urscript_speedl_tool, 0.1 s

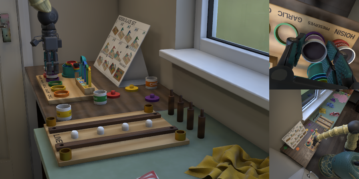R -367 420 1637, 0 100 0, -36 0 93, 48. Base. Camera 497, 0 30 95, 100 0 0

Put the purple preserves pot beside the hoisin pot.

speedl(in_tool([0.000, 0.000, 0.040, 0.00, 0.00, 0.00]), a=5)
rq_move(163)
set_base([0.000, 0.000, 0.00])
